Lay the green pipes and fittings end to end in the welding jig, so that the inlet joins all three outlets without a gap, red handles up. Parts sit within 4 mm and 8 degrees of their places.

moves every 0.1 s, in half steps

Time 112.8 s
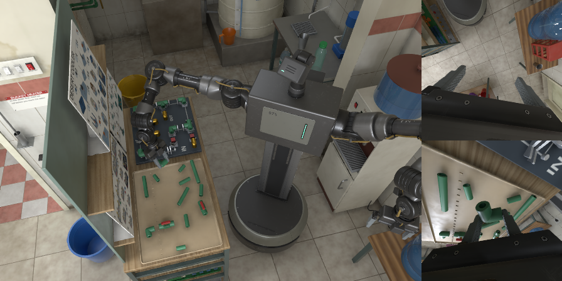C554 R433859476529593476563500578045e434764542 L651787356500600500592500462110e692703402

R515500554500462500500
R515500554500462500500
R515500554500462500500
R513500552500462500500
R512500554500462500500
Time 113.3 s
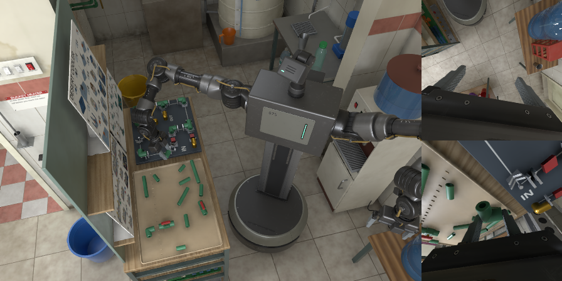C554 R437859490536593488532501595045e436763547 L651787356500600500592500462110e692703402

R514500555501462498500
R515500554500462500500
R515500554500462500500
R513498552502464501500
R513500550502466501500
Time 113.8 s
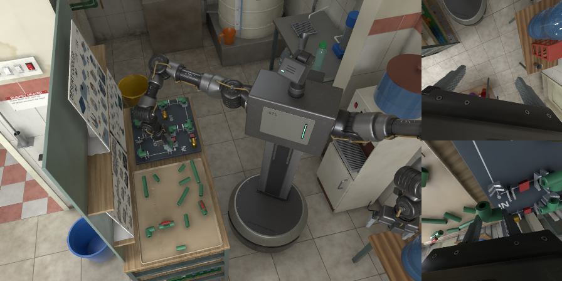C554 R441859505537593501497500600045e438761550 L651787356500600500592500462110e692703402

R512508541500470500500
R509516532500478500500
R505526521501486498500
R503532510500492500500
R502528504
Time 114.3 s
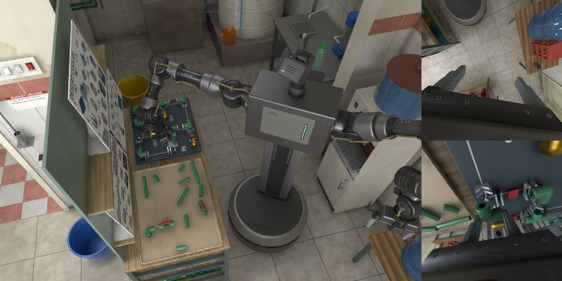C554 R443864512537592508479500598045e437761550 L651787356500600500592500462110e692703402

R500518500
hold
hold
hold
R502504501
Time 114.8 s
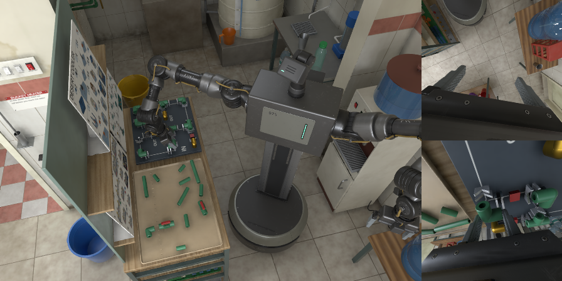C554 R443866512537593508478500598045e437762549 L651787356500600500592500462110e692703402

R500510503
R500516503
R500518500
R500520500
R500520500
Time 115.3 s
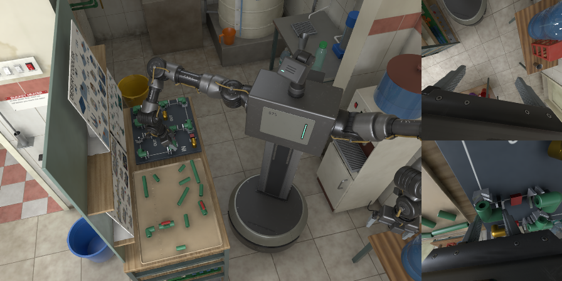C554 R443870512537593508478500598045e436763547 L651787356500600500592500462110e692703402

R500516500
R500510500
R500504500
hold
hold
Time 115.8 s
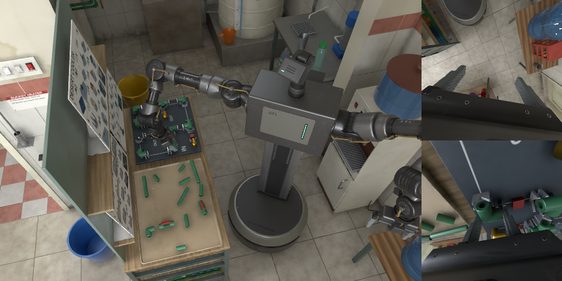C554 R443873512537593508478500598045e435763545 L651787356500600500592500462110e692703402

R500500500502500501510
R500500500502500501509
hold
hold
R500492500
